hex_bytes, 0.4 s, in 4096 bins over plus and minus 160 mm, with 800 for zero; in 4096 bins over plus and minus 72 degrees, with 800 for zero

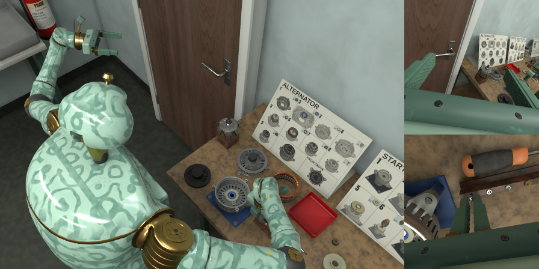R 178 1223 543, 1 100 0, 65 -1 -76, 8. L -362 875 1121, 99 15 2, 4 -12 -99, 110. Base. Camera 1283, -2 80 60, 100 3 0

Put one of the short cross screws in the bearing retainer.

7CC70654D7FF80592AFF3800800800800800800000800800800
